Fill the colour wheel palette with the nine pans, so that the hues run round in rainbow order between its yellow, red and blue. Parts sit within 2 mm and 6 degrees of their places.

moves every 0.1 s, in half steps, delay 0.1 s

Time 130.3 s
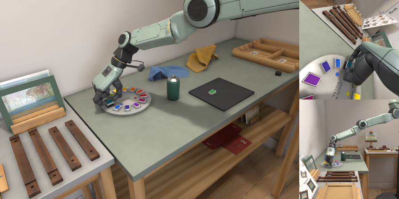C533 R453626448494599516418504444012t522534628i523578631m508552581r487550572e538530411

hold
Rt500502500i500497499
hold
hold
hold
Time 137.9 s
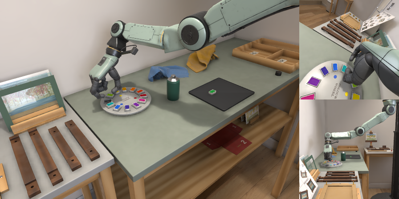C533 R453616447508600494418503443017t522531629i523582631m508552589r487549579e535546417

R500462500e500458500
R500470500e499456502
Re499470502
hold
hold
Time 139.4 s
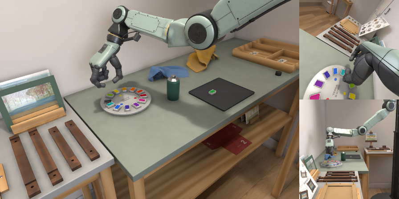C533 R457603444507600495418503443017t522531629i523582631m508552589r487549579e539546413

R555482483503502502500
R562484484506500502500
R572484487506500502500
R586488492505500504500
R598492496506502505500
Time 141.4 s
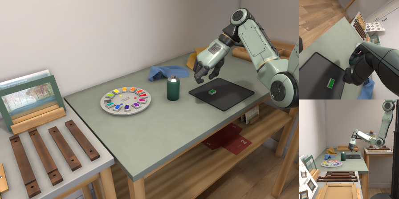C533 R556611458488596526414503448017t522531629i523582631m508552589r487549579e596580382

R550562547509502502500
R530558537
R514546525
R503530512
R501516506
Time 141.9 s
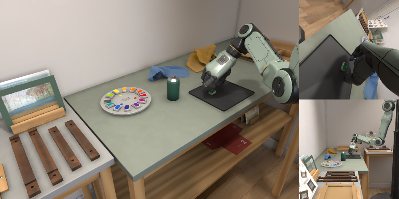C533 R565626468486594530414504449017t522531629i523582631m508552589r487549579e598580385

R500506500
R500502500
hold
hold
hold
R500508500
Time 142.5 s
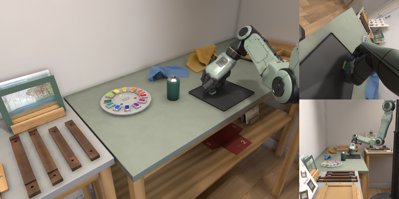C533 R565627468487594531414505449017t522531629i523582631m508552589r487549579e598580385

R502516501
R502516501499500502500
R499512502
hold
R500502500
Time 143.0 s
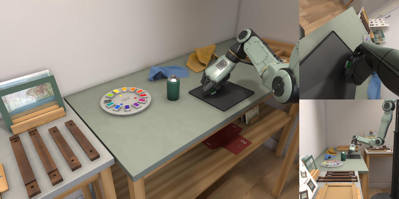C533 R565631469486594530414504449017t522531629i523582631m508552589r487549579e598580386

Rt500502500i500498500
R500502500t500505500i500495500
Ri500495500
R500500500i500495500
Rt500499499i500499499
Rt501500498i501497498m500500497r500500498
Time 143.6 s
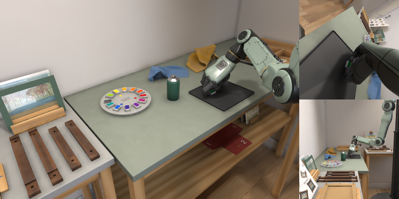C533 R565631469486594530414504449012t522534629i523578631m508552589r487549579e598580385

Rm500500496r500500496
Rt501503499
Rm500500496r500500496
Rt500502500
Ri500497499m500500497r500501497
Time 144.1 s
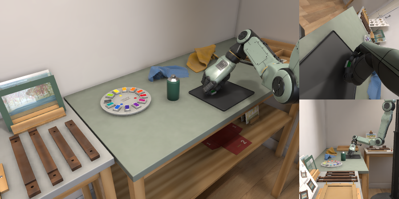C533 R565631469486594530414504449012t523534629i524578630m508552584r487549574e598580385

hold
R500498500
R500496500
R499488494
R498480489
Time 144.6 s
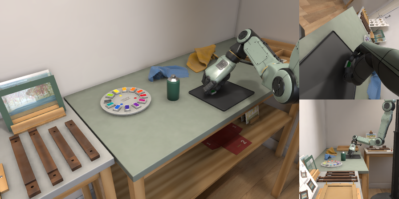C533 R565631469486594530414504449012t522534629i523577630m508552582r487550572e598580385

R491470476
R480462460500502500500r500500501
R459458445500506500500
R439460437498508499500
R427466441498510499500
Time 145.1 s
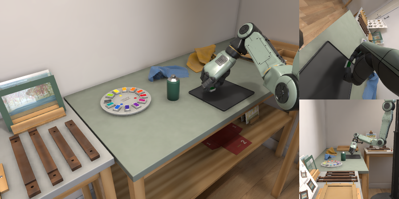C533 R560622460487594531413504451012t522534629i523577630m508552582r487550573e598581378

R418472446499510502500
R412478454499510502500
R407482461499512502500
R402486467499512502500r500500499
R401490472499510502500
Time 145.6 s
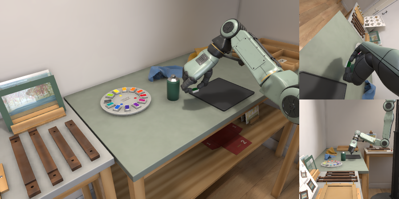C533 R538614446492595531408505460012t522534629i523577630m508552582r487550573e597582368

R400492478499510502500
R396492482499510502500
R395494487499510502500
R397498491498510503500
R395500497498510503500
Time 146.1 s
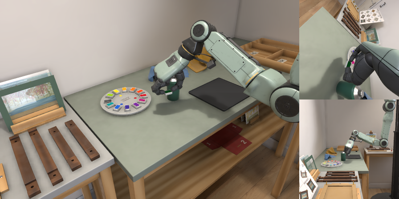C533 R510612440496595531405505470012t522534629i523577630m508552582r487550572e590582372

R394502501499510502500
R395506507499510502500
R396508512500512503500
R397510518500512503500
R398512524499510502500
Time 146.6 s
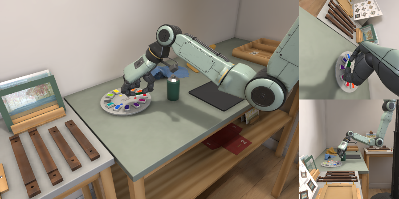C533 R479613441499596530402505481012t522534629i523577630m508552582r487550572e571576383

R402516532499510502500
R407520541502510501500
R421526546502508501500
R434530548500508503500
R454532545
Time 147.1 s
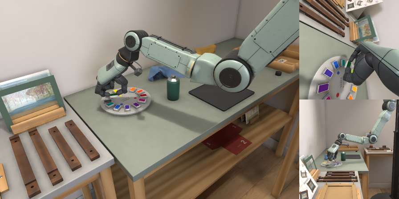C533 R456618449502596529401505490012t522534629i523577630m508552582r487550572e555568392

R473532540
R487526528
R496518515
R501512506
hold
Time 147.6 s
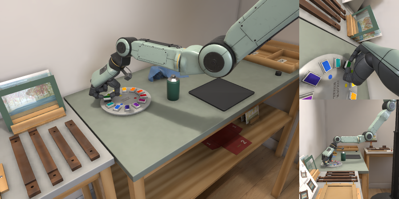C533 R449626457502596529400504492012t522534629i523577630m508552582r487550572e548561398

R500502500500500500500
hold
hold
hold
R502502501
R502506501
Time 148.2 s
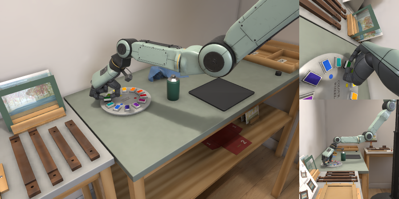C533 R449627457502596529400504492012t522534629i523577630m508552582r487550572e548561398

R500510500500498500500
R499508502
R499506502
R500504500i500499500r500500501
Rt500501500r500500501
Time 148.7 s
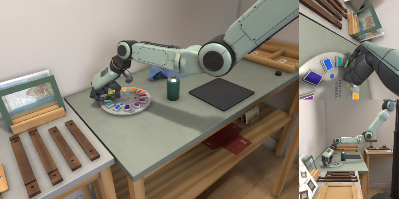C533 R449629458501596529401504491012t523534629i523577630m508552582r487550572e547560399

R500498500t500499500i500501500r500500499
Rr500500499
Rt500498500i500502500
Rt500498500i500504500m500500504r500499504
Rm500500506r500499506
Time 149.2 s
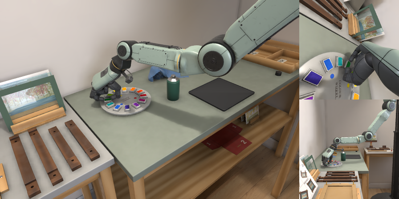C533 R449629458501596529401504491014t523533629i523578630m508552582r487550572e547560399

Rm500500506r500499506
R500496500
R500492500m500500502r500500502
R500484500
R500474500t499498500i499501500
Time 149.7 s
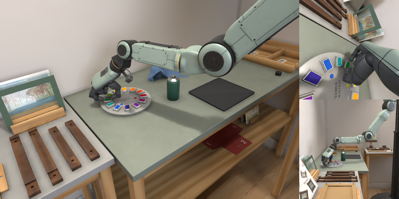C533 R449628458501596529401504491017t523531629i523582630m508552588r487548579e547560399

R501456498t500495500i499505500
R504442498t499492500i498508500
R512428494t498490506i498510506
R522418487t497491509i498508509
R538422476i498506508
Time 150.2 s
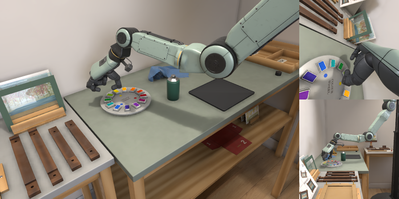C533 R451612456501596529400504491031t521522632i521592634m508552589r487548579e550563397

R552436467t498498503
R564454461t499499501
R565466459t499499501
R557480463t501499501
R546488472
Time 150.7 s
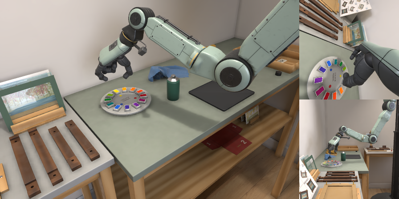C533 R464598448500596529400503491038t519517638i520596640m508552589r487548579e559570391

R532494481
R518496489
R509500494
hold
hold
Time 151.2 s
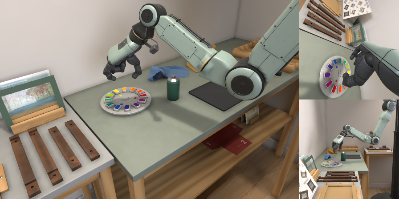C533 R472596443501596529400504491038t520517639i520596640m508552589r487548579e565573387

hold
hold
hold
hold
hold
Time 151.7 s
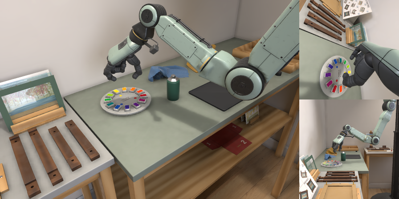C533 R472596443501596529401504491038t520517639i520596640m508552589r487548579e564573387

hold
hold
hold
hold
hold
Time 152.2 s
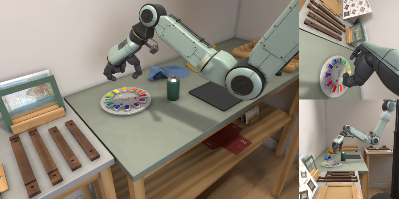C533 R472596443501596529401504491038t520517639i520596640m508552589r487548579e564573387

done
